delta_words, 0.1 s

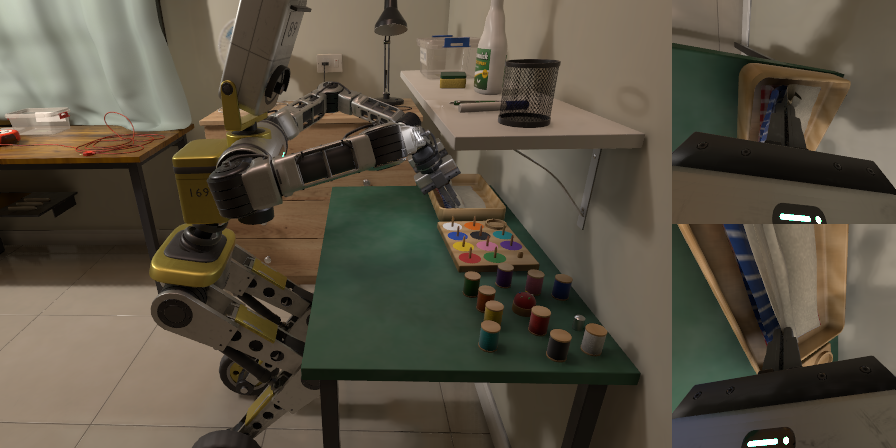R 310 455 1107, 55 83 -3, 83 -55 -5, 2. L 321 456 1297, 55 84 -3, 83 -55 -4, 2. Base. Camera 1212, -1 42 91, 100 3 0

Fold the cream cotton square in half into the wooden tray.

R left 4 up 4 tipright 1 close 2 L left 4 up 5 tipaway 0 close 2 B500500500
